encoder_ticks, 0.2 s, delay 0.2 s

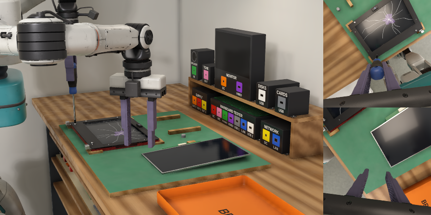R joints 104 71 -106 116 -87 85 -11, 394 -331 98, 0 0 -100, 82 -57 0, 50. L joints 116 38 -96 132 -67 84 72, 289 116 188, 0 0 -100, -33 -94 0, 31. Torso joints 332. Base. Camera 112 -1463 489, 28 93 -25, 96 -29 -2
3231,2855,839,3371,1057,3016,1925,50,3373,2480,958,3552,1281,3004,2873,31,332,0,0,2048

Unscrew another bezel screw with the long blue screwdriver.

3230,2854,839,3371,1056,3015,1925,50,3437,2470,889,3554,1300,2951,3416,0,333,0,0,2048
